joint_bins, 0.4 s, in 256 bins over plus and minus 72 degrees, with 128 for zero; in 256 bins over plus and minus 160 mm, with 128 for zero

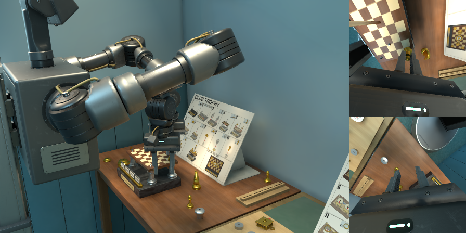R joints 110 13 -111 137 -65 1 153, 350 -119 172, 0 0 -100, -84 54 0, 40. L joints 102 8 -110 104 -70 7 66, 473 61 145, 0 0 -100, 87 -49 0, 13. Torso joints 734. Base. Camera -112 -1057 674, 46 84 -30, 87 -49 -4

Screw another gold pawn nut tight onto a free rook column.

128 128 128 128 128 128 128 93 128 128 128 128 128 128 128 0 128 128 128 128
